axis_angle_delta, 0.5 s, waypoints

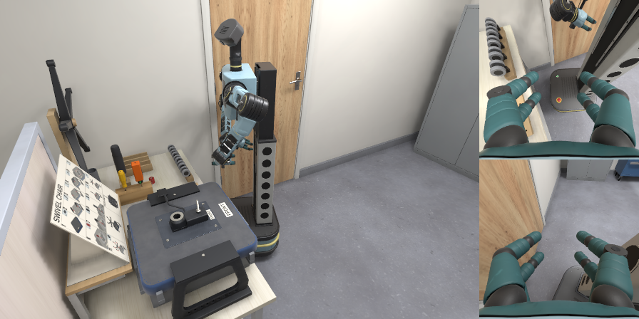R -52 -223 709, -77 -41 -48, -47 88 0, 50, tips 18 -33 131, 19 33 132, -19 33 131, -19 -33 131. L 146 225 871, -5 -79 -61, -100 7 0, 59, tips 19 38 131, 19 -37 131, -19 -37 131, -19 37 131. Base. Camera 167 1461 1635, -7 -85 -52, -100 10 -2

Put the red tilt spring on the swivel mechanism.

right position: 0.0 0.3 0.1; rotation: -0.99 0.00 0.12 0.2; gripper: 5.1; thumb: 0.0 0.0 0.0; index: 0.0 0.0 0.0; middle: 0.0 0.0 0.0; ring: 0.0 0.0 0.0
left position: 0.0 0.4 -0.1; rotation: -1.00 -0.02 0.07 0.2; gripper: 6.0; thumb: 0.0 0.0 0.0; index: 0.0 -0.1 0.0; middle: 0.0 0.0 0.0; ring: 0.0 0.0 0.0
base: -0.5 10.1 11.7
